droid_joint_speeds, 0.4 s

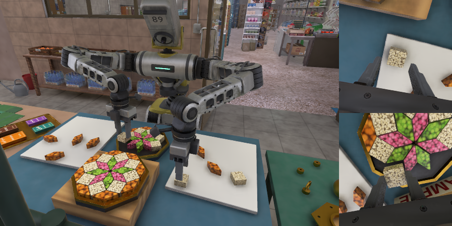R joints 105 24 -105 101 -78 78 -94, 417 -55 75, 1 0 -100, 20 98 0, 38. L joints 102 36 -109 75 -78 82 -53, 539 223 71, 0 0 -100, -100 0 0, 55. Torso joints 366. Base. Camera 1028 348 518, -85 -29 -44, -32 95 0

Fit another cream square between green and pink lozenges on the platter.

[-0.04, -0.04, -0.09, -0.01, -0.04, -0.08, 0.04, 0.68, -0.06, 0.01, -0.02, 0.03, -0.04, -0.07, 0.02, 0.50, 0.001, 0.000, 0.000, 0.000]
